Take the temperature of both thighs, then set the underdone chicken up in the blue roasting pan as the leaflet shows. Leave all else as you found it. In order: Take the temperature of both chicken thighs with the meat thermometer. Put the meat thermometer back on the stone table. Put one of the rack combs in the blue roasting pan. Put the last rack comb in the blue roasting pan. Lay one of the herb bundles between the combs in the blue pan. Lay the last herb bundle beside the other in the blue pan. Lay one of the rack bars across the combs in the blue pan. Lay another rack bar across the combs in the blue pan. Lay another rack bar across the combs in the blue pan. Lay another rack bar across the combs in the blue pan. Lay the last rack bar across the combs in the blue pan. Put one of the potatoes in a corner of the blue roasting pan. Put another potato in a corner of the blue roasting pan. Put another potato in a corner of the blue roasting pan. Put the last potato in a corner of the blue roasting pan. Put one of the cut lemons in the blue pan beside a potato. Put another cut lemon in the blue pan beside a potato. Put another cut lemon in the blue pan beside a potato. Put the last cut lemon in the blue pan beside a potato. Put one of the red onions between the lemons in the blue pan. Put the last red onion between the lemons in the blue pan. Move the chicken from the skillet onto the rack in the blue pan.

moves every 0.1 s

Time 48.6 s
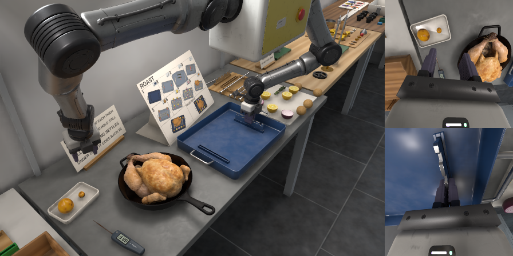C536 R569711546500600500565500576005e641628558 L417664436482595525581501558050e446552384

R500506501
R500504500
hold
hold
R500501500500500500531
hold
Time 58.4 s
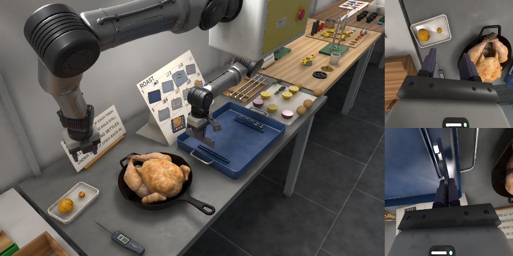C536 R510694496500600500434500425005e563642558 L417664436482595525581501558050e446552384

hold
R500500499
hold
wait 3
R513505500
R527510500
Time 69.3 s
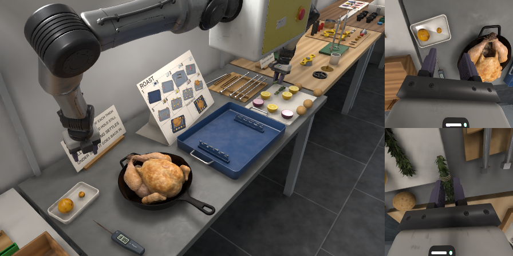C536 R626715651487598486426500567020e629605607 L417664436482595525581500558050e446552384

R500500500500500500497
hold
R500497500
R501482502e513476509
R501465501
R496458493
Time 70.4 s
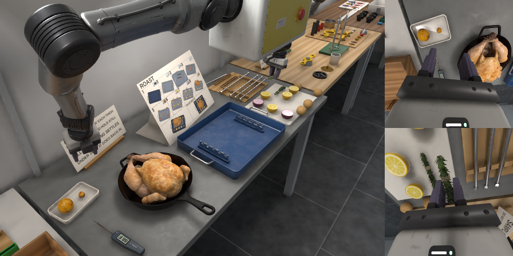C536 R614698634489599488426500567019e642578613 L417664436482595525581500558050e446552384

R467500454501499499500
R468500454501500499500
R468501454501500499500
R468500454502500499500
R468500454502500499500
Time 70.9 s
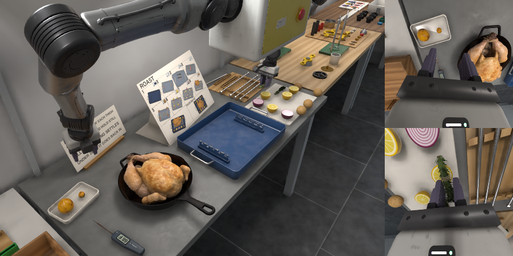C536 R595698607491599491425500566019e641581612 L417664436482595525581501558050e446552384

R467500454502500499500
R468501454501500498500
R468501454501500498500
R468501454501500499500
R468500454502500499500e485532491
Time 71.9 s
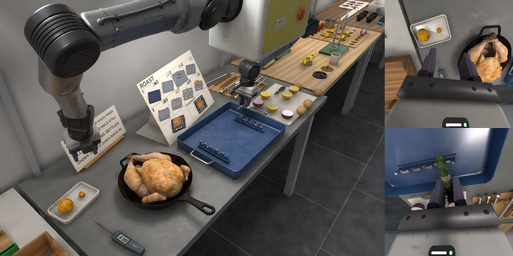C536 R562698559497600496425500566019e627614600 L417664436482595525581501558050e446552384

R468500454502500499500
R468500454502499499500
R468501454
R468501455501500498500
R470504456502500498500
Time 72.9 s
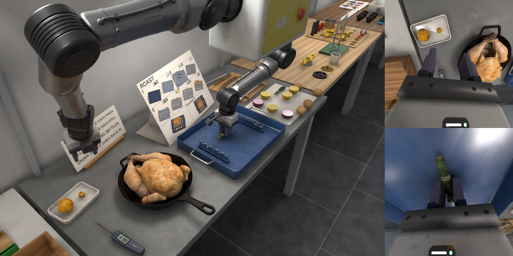C536 R540714527500600500424500565019e601640574 L417664436482595525581501558050e446552384

R501515500
hold
R500502501500500500496
R500502501500500500509
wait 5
R500502501500500500515
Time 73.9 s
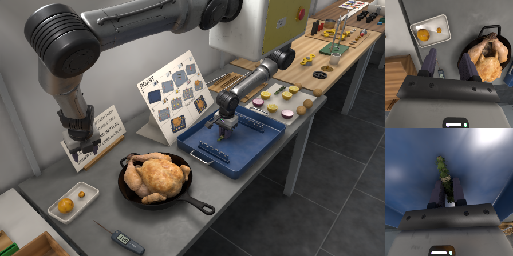C536 R540716527501600501424500565020e600640573 L417664436482595525581500558050e446552384

hold
hold
hold
R501489500
R500471499
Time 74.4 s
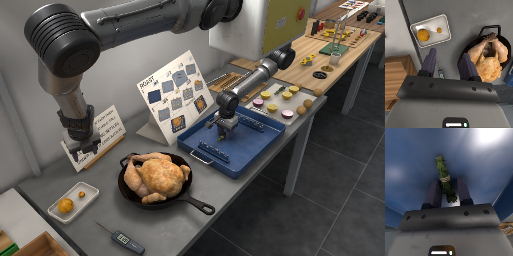C536 R540717527501600501424500565035e600640573 L417664436482595525581500558050e446552384

R504459504
R511458513
R521468524500500500500
R531482533
R537492539
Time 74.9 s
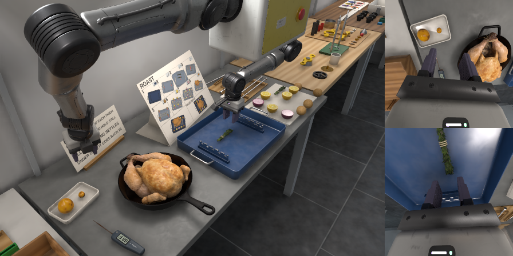C536 R547698535500600500424500565035e610633584 L417664436482595525581500558050e446552384

R538495541
R537495541
R537495540
R538495540
R537495540
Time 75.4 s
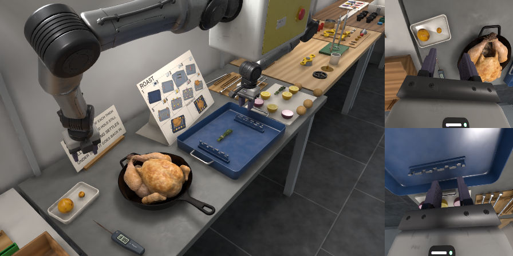C536 R567695556500600500424500565035e628615598 L417664436482595525581500558050e446552384

R537495541
R537495540500499500500
R537495540
R537495540
R537495540
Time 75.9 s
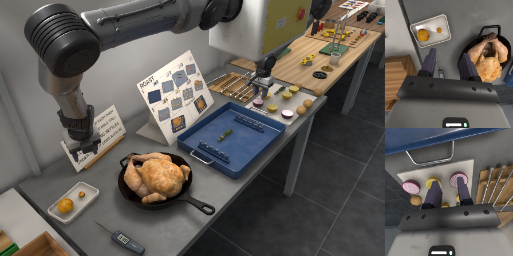C536 R584693575500600500424500565035e640593607 L417664436482595525581500558050e446552384

R537495540
R537495540
R537495540
R538495540
R537495540
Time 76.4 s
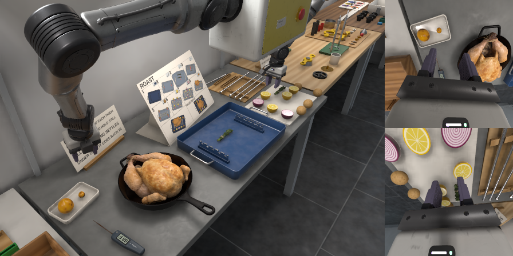C536 R606690598500600500424500565035e646574611 L417664436482595525581500558050e446552384

R537495540
R537495540
R537495540
R537494540
R532495536
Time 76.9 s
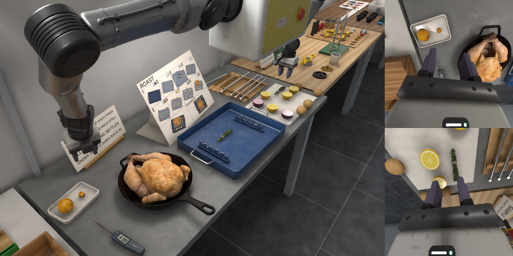C536 R625687619500600500424500565035e648563612 L417664436482595525581500558050e446552384

R525496527
R515498517
R508499508
R503500503
hold
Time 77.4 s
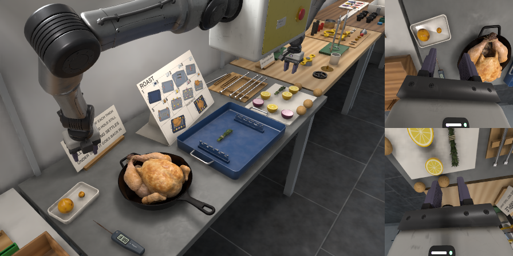C536 R633686628500600500424500565035e648561612 L417664436482595525581500558050e446552384

hold
hold
R492516496
R483531492
R478539489
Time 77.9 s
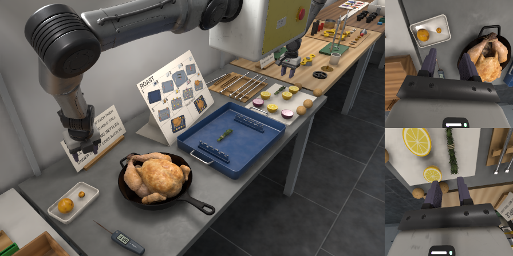C536 R628694626500600500424500564035e647568611 L417664436482595525581501558050e446552384

R480537491
R484535494
R488532495e488530498
R493526497
R498521500
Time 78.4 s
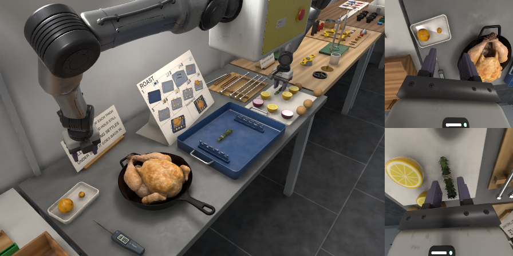C536 R622711623500600500424500564035e642585610 L417664436482595525581501558050e446552384

R501515500
R500511500
R500505500
hold
hold
hold
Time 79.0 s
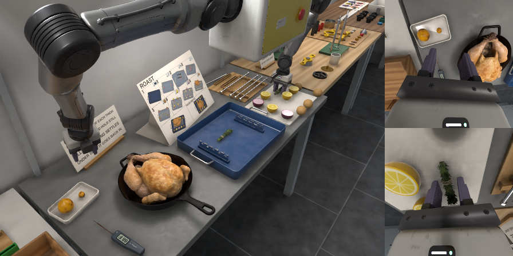C536 R622715623500600500424500564035e640590609 L417664436482595525581500558050e446552384

R500500500500500500497
R500500500500500500496
hold
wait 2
R500500500500500500497
hold
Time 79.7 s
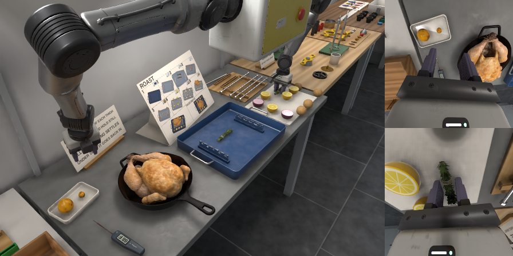C536 R622715623500600500424500564028e640590609 L417664436482595525581500558050e446552384

R500500500500500500497
hold
R500500500500500500497
hold
R500500500500500500497
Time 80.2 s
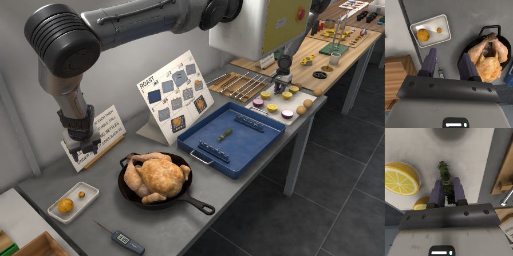C536 R622715623500600500424500564022e640590609 L417664436482595525581500558050e446552384

hold
hold
R500497500
R500482500
R500466499
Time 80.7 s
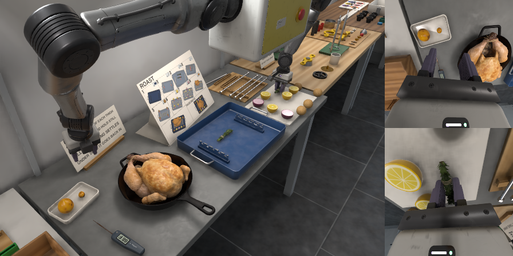C536 R622710623500600500424500565019e641587610 L417664436482595525581501558050e446552384

R494460490
R486465477
R476480463
R471493455
R469500451
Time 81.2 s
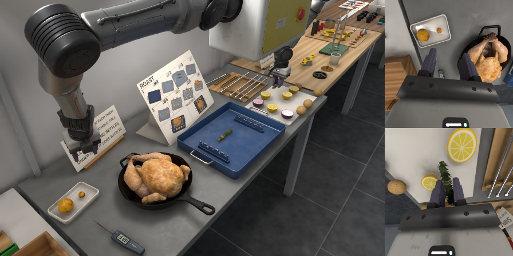C536 R612698607500600500424500564019e646577610 L417664436482595525581500558050e446552384

R469501451
R470500452
R469500453
R469500453
R470501452
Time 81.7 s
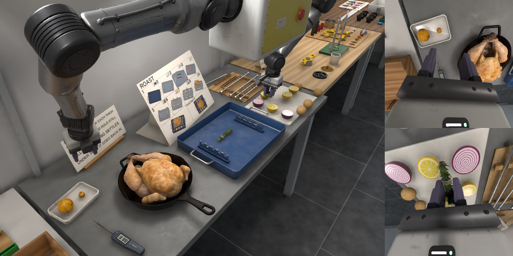C536 R596698582500600500424500565019e645588606 L417664436482595525581501558050e446552384

R470500452
R470500452
R470500452
R470500452
R470500453
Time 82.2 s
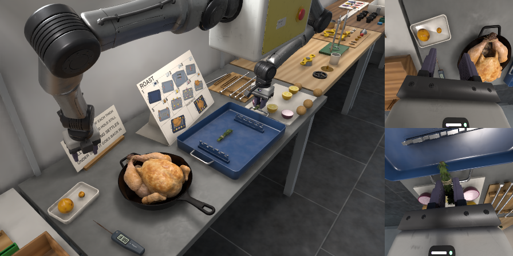C536 R582698560500600500424500565019e640607597 L417664436482595525581501558050e446552384

R470500453e480538477
R470500452
R469500452
R470501452
R470501453
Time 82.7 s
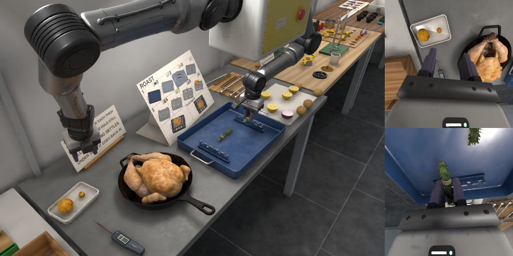C536 R565698532500600500424500564019e628627582 L417664436482595525581501558050e446552384

R470501453
R472504455
R479518466
R487532479
R495538492
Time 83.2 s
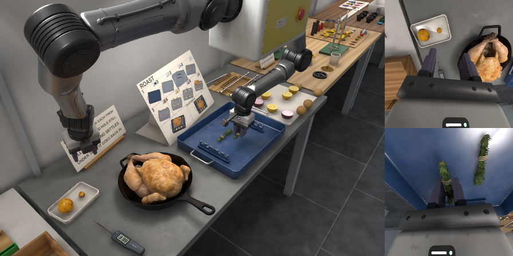C536 R554707515500600500424500565019e616639565 L417664436482595525581501558050e446552384

R499535498
R500525501
R500514501
R500505500
hold
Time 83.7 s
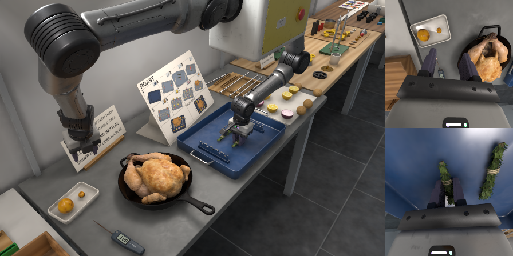C536 R554716515500600500424500564019e613641563 L417664436482595525581500558050e446552384

R500500500
hold
R500500501500500500515
R500500500
hold
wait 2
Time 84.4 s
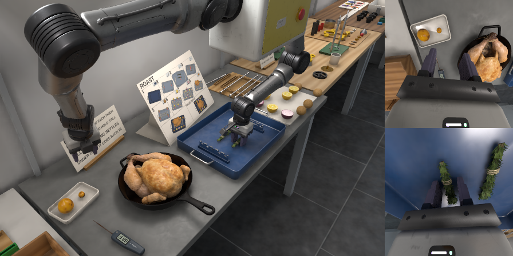C536 R554717515500600500424500564034e613641563 L417664436482595525581500558050e446552384

hold
R500497500
R500481500
R501464502e507494512
R504458512
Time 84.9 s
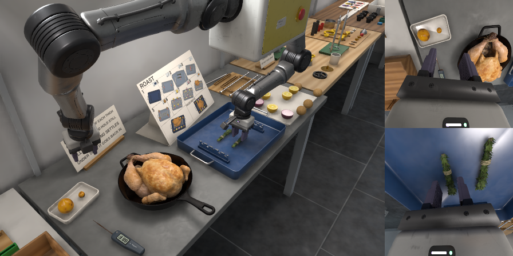C536 R554709515500600500424500565034e615640565 L417664436482595525581501558050e446552384

R508464524
R513478538
R517491548
R518497553
R518498554
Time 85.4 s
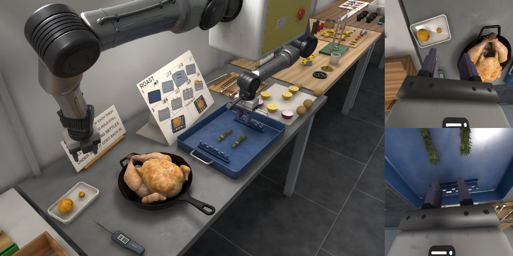C536 R562698537500600500424500564034e624630581 L417664436482595525581500558050e446552384

R518499553500499500500
R517499553
R517498552
R518498552
R519499553
